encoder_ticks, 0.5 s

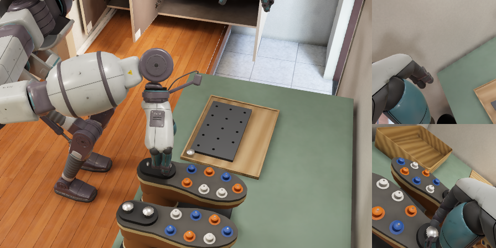R joints 143 79 -94 106 59 -107 98, 673 -616 195, 3 1 -100, 17 -98 0, 8, tips 21 36 153, 25 74 155, 9 55 79. L joints 142 27 -76 101 72 -97 70, 760 -24 347, 0 0 -100, -100 0 0, 119, tips 22 14 152, 30 -130 154, 6 -130 154. Torso joints 272. Base. Camera 922 -1332 1052, -19 70 -69, 97 26 0
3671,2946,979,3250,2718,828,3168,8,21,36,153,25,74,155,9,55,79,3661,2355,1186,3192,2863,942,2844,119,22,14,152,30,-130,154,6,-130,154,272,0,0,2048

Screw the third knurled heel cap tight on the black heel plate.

3857,2864,739,3174,2834,740,3419,0,25,54,149,26,60,151,9,55,79,3664,2354,1189,3190,2864,939,2843,119,22,14,152,30,-130,154,6,-130,154,269,0,0,2048
